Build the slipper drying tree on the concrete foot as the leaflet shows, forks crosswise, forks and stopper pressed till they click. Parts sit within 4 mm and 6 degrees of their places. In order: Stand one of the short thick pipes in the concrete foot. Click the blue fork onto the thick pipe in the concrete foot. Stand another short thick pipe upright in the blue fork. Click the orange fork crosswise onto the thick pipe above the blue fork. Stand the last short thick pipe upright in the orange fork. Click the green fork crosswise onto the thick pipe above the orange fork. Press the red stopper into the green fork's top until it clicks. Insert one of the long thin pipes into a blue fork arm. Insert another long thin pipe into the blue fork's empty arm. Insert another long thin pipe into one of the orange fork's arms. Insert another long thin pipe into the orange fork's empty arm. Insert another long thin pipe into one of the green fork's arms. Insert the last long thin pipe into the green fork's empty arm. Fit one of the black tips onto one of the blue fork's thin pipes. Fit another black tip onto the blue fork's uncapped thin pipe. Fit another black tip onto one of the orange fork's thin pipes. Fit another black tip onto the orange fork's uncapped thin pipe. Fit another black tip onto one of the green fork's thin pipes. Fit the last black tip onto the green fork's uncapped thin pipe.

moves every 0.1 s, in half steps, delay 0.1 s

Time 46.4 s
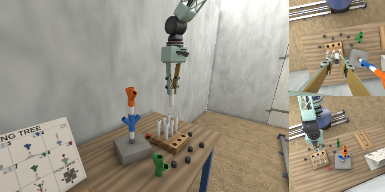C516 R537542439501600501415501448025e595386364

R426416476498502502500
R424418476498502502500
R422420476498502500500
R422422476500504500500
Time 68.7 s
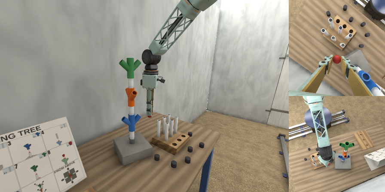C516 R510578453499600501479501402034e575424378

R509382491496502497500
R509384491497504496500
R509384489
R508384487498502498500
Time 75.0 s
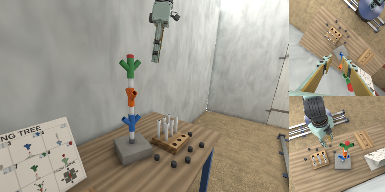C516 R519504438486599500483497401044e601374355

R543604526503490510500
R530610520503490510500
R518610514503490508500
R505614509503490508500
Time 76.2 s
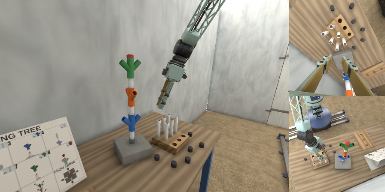C516 R525574445465594497506499400044e597407384

R496584499501498504500
R496570499
R498564500
R498554500
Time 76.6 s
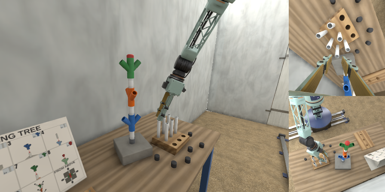C516 R525591445463593496508499400044e594419389

R500540500
R500524500
R500514500
hold
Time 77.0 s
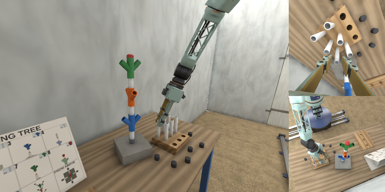C516 R525599445463593497508500400044e593423391

hold
hold
R500500500500500500460
R500502500500500500460
R500502500500500500460
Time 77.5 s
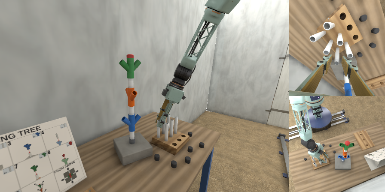C516 R525599445463593497508500400040e593423391

R500500500500500500466
hold
hold
hold
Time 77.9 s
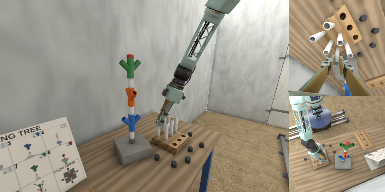C516 R525599445463593497508500400020e593423391

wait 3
R500490500
R500476500
R500456500
R498438498
R495420491500500498500
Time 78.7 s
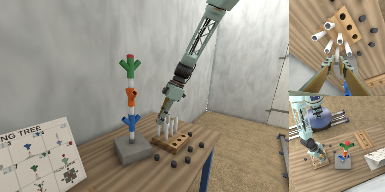C516 R525593445463593497508500400020e594417389

R492410483503502494500
R488404472506506489500
R481400459508506485500
R475404446510508483500
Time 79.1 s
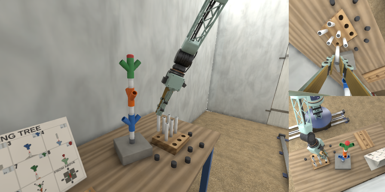C516 R523574441466594501505503400020e594401377

R472408440512508483500
R468414433510508483500
R465418429511508481500
R463422429511508481500
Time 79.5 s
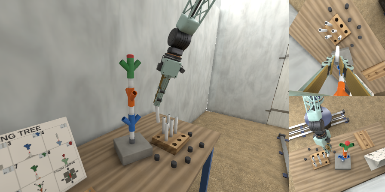C516 R517556428475596511500511401020e589385358

R463424425511508481500
R461426424510508483500
R457432424510510483500
R450434423513510481500
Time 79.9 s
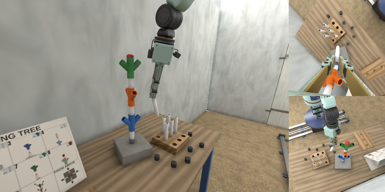C516 R510540413487597520496519402020e585375340

R441438426513510481500
R428448430513508481500
R417460439512508483500
R406480451512508483500
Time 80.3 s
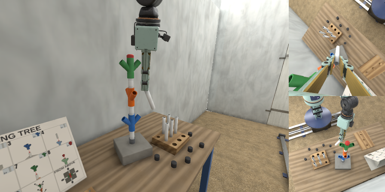C516 R497528398499596528493528404020e575374325

R395498466512510485500
R391520488512508485500
R393536502514508486500
R401546513516506488500
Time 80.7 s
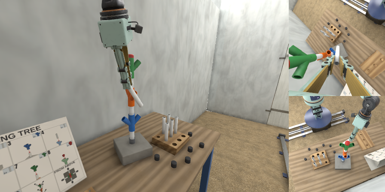C516 R477528392513593534490535407020e555392321

R409552518515506490500
R419552522515506492500
R426552523513504492500
R434554524513504492500
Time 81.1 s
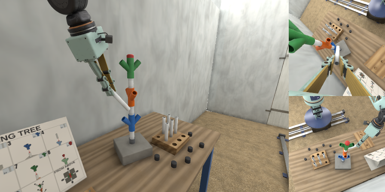C516 R459537396523589539488543410020e538419322

R446556525513502494500
R458562527511502495500
R477552523
R493540519
